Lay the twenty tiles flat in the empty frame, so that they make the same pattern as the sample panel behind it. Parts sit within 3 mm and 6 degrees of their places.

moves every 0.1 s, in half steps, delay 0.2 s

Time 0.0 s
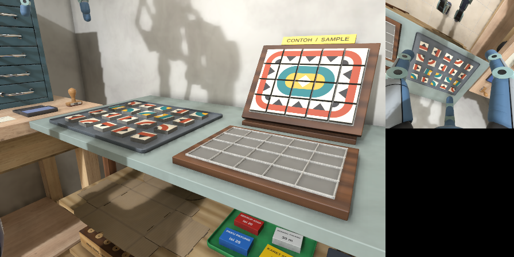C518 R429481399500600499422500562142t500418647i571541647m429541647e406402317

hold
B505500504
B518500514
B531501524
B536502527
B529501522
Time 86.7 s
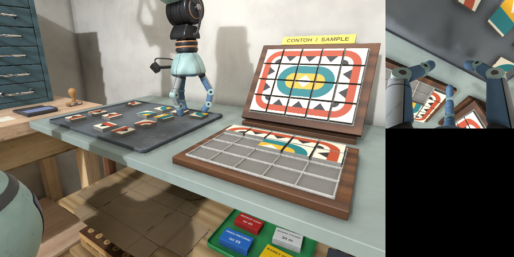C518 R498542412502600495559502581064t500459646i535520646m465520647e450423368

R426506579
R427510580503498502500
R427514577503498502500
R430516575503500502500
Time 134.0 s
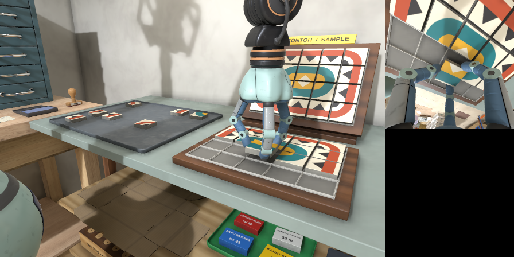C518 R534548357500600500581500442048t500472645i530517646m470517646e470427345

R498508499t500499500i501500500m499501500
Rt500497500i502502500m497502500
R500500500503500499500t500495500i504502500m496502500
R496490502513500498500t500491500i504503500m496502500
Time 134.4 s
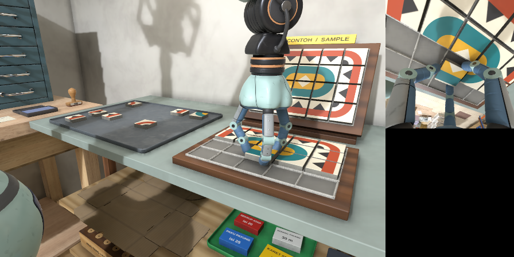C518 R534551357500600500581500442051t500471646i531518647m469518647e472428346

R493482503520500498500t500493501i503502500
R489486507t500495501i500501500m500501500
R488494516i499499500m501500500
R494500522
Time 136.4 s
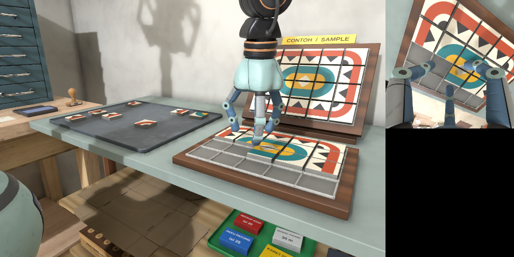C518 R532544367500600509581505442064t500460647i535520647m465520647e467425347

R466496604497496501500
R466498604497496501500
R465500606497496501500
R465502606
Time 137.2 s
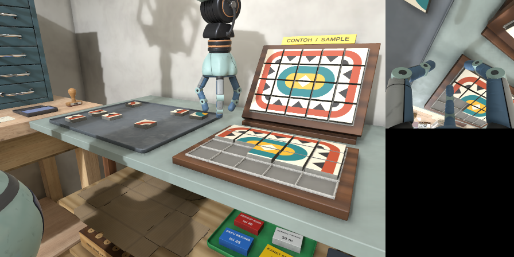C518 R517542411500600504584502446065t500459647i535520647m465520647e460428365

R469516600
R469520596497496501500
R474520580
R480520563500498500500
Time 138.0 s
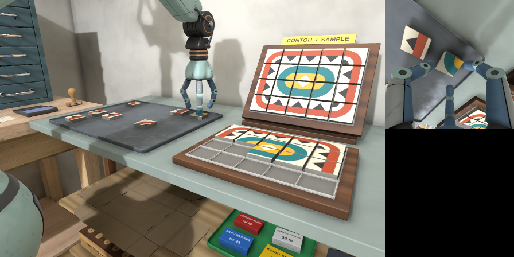C518 R505549445500600500586500450065t500459647i535520647m465520647e458443385

hold
hold
hold
R502510501
R501520503
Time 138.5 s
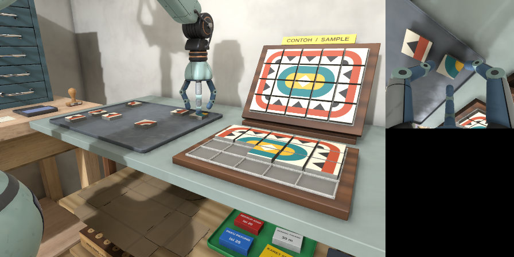C518 R505549446500600500586500450065t500459647i535520647m465520647e458444386

R501526503
R499524502t500506500i495497500m505497500
R500518500t500512500i490494500m510494500
R500512500t500512500i490494500m510494500
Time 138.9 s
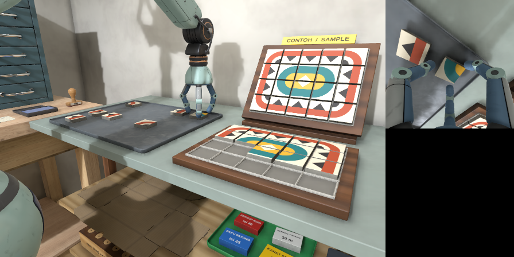C518 R505553446500600500586500450065t500459647i535520647m465520647e458446387

R500506500t500512500i501500500m500501500
Rt500503499i493497498m507497498
Rt500510495i482491493m518490493
Rt500516492i470484486m528484487
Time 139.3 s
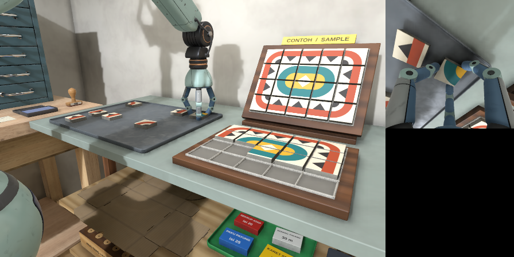C518 R505555446500600500586500450052t500471647i532518647m469518647e459447388

Rt500518492i470484486m529484487
Ri471486487
Rm529486487
hold
Ri471487487m529487487
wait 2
R500496500
R500488500
R502468497
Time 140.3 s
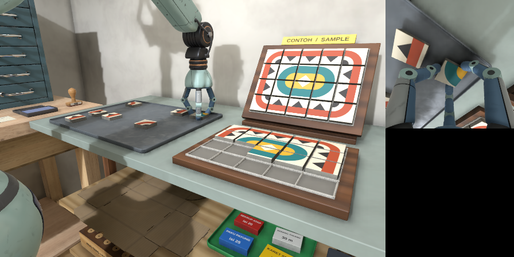C518 R505556446500600500586500450047t500472645i530516646m470516646e459447388

R503452488500502500500
R505448465i470488487m529488487
R511456444
R516468421500502500500
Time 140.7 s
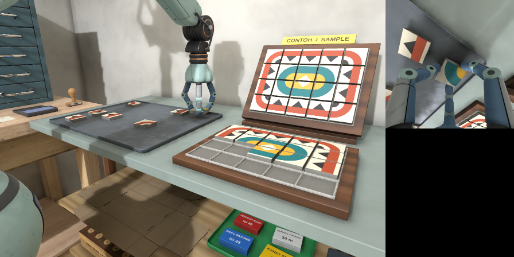C518 R505549445500600500586500449047t500472645i530516646m470516646e458444386

R518480406
R520490399498504499500
R520498399497504501500
R519500401499504502500t500516493m530489487
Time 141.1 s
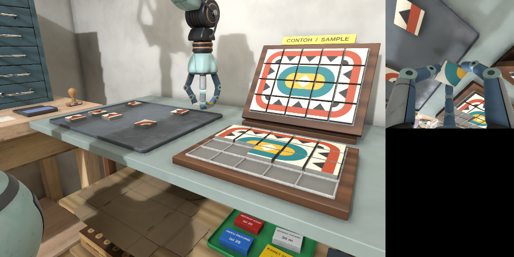C518 R509542429500600501586500448047t500472645i530516646m470516646e457433376

R520500399
R521500398498504499500i469489486
R521502398
R521504398
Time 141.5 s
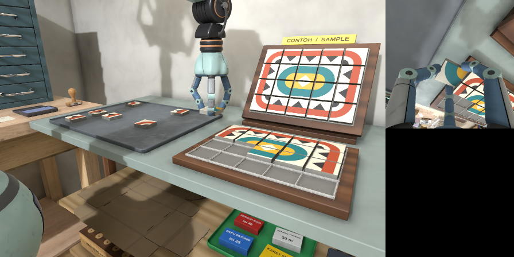C518 R514542408500600501584501446047t500473645i530516646m470516646e458426365

R520506399499504502500
R519510401
R517514407498504499500
R515514422
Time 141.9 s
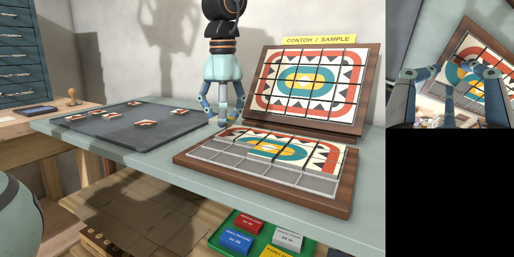C518 R518543385500600501583501444047t500473645i530517646m470516646e459423356

R512512439t500514495i470489487m530490488
R508510460
R505508477m531489487
R502504489
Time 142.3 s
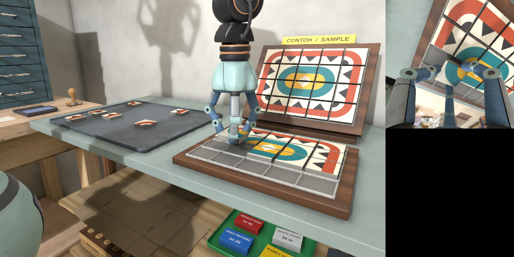C518 R522545370500600501582500442047t500473645i530517646m470516646e462422350

R501502498
hold
R500500500
hold
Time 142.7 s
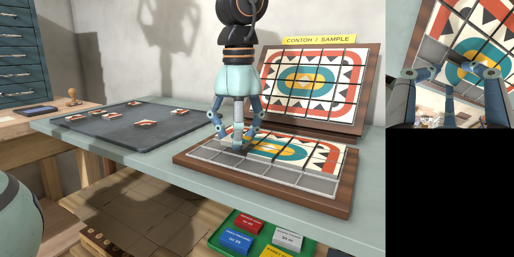C518 R523547365500600500582500442047t500473645i530517646m470517646e463422349

hold
Ri469489486m532489486
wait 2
R500506500t500513495m531490487
R500514500
R500516500
R500516500t500510496i477490491m523490491
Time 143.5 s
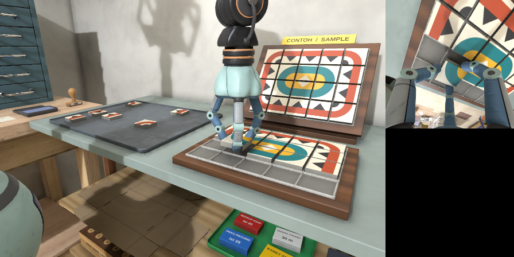C518 R523548365500600500582500442048t500473645i530517646m470517646e463423349

R498512499t500503499i491497498m509497498
R498508499t500499500i501501500m499501500
Rt500497500i502502500m497502500
R500500500502500501500t500495500i504502500m496503500
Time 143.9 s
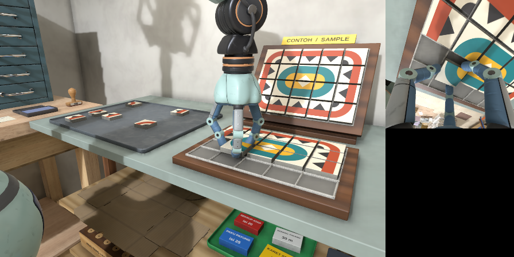C518 R523551365500600500582500442049t500472645i530517646m469517646e465424349

R496490502510500499500t500490501i504503500m496503500
R493482503518500497500t500492501
R490484508515500498500i500501500m500501500
R488496516m501500500
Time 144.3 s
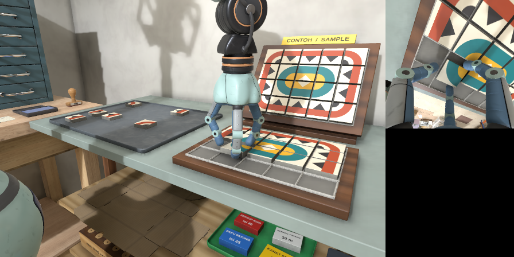C518 R522550366500600505582503442061t500465646i535520646m465520646e465424349

R496500518i499499500
R505500519t500499500m501499500
R509500515
R509500512
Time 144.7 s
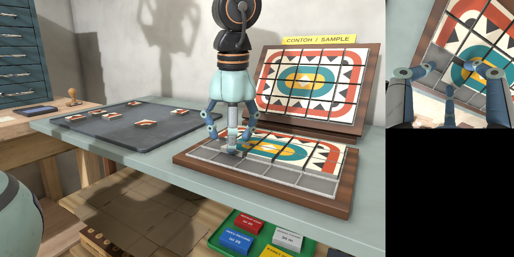C518 R521548369501600510582505442063t500462646i534520646m465520646e463422348

R506500509
R504498505
R502492504
R501488503
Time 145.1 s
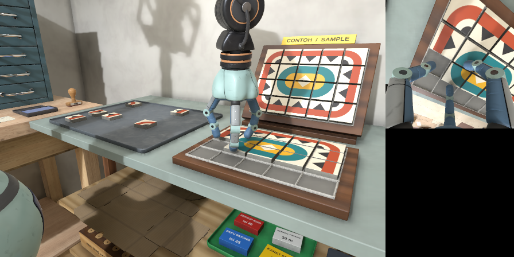C518 R522548371501600510582505442063t500461646i534520646m466520646e463423349

R500490500
hold
hold
hold
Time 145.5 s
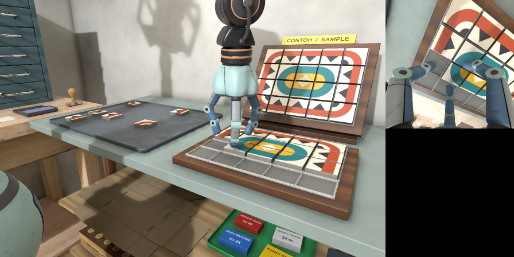C518 R522547371501600510582505442063t500461646i534520646m466520646e463422349

R495492504t500498500i501501500m499501500
R489482510500496500500
R475480522498490499500
R456484537498484499500
R440490552498476499500
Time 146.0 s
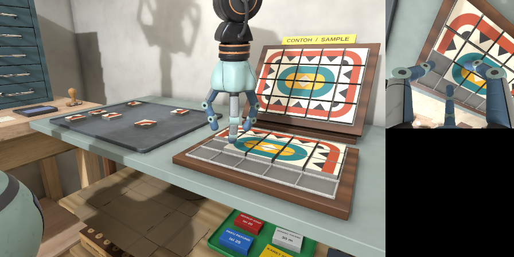C518 R521545372501600510582505443064t500460646i535520646m465520646e461421349

R426494563498470499500
R420496568497470498500
R419498570498470499500
R419500570498468499500
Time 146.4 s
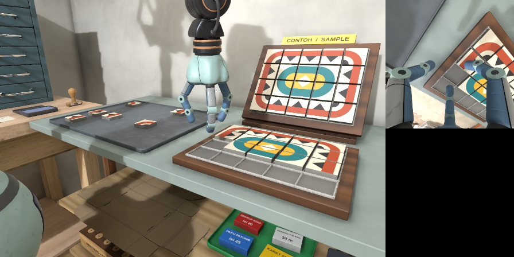C518 R509542382501600508591503458065t500459646i535520646m465520646e453417352

R421500567498468499500
R419502567498468499500
R419500570498468499500
R419500570498468499500
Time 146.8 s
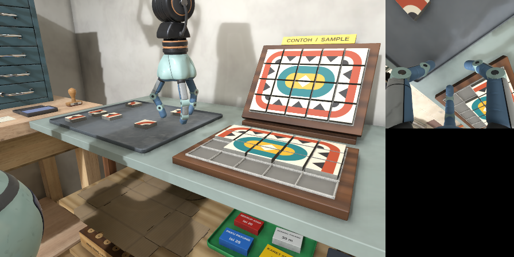C518 R489542398501600506599500483065t500459646i535520646m465520646e444415357

R420500568500470500500
R420500568500470500500
R420500568499470502500
R420500568497468501500
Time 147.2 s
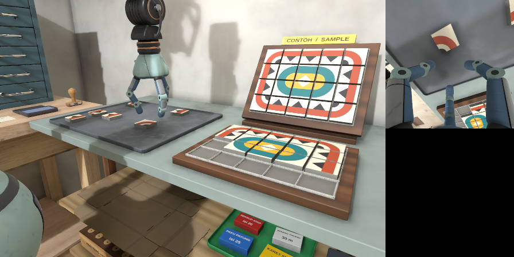C518 R473542411501600505600499504065t500459646i535520646m465520646e437414362

R420500568498468499500
R420500568500470500500
R419500570499468502500
R420502568499468502500
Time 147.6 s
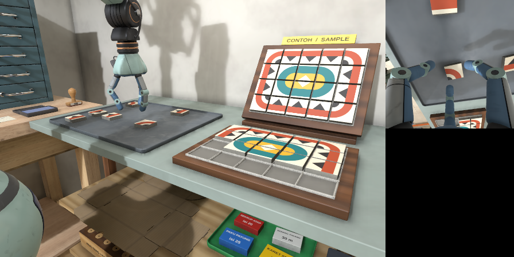C518 R454542428501600503595498530065t500459646i535520646m465520646e431416369

R419506567499468502500
R419510567497468501500
R420512568498470499500
R423516568500470500500
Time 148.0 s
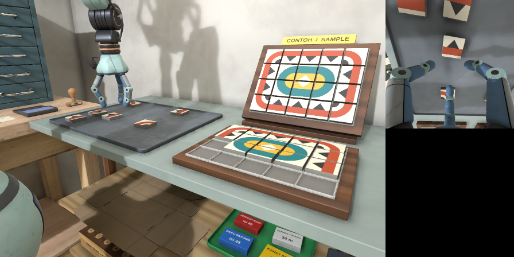C518 R436543442500600501585499552065t500459646i535520646m465520646e425420377

R426518563499472502500
R438518551499476502500
R451518541502480501500
R470514526502488501500
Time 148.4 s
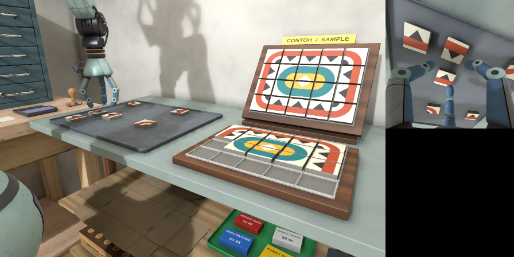C518 R419546456500600500572500569065t500459646i535520646m465520646e419427387

R483510516500494500500
R493506507500496500500
hold
R500500500
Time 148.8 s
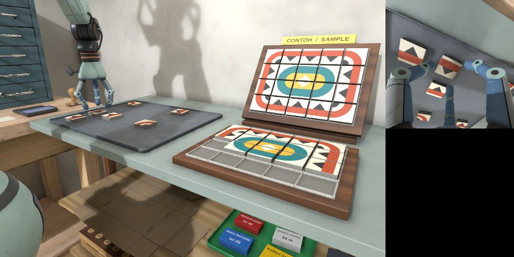C518 R413549461500600499566500575065t500459646i535520646m465520646e415431392

hold
hold
R500510496
R501520494
R501524494
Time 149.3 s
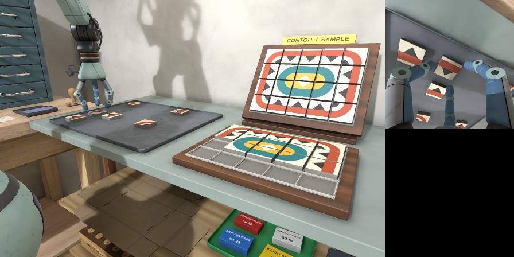C518 R413550461500600500566500575065t500459646i535520646m465520646e415432393

R502522497502500501500t500505500i495497500m505497500
R501518498t500511500i490494500m510494500
R500512500t500511500i490494500m510494500
Rt500511500i499500500m501500500
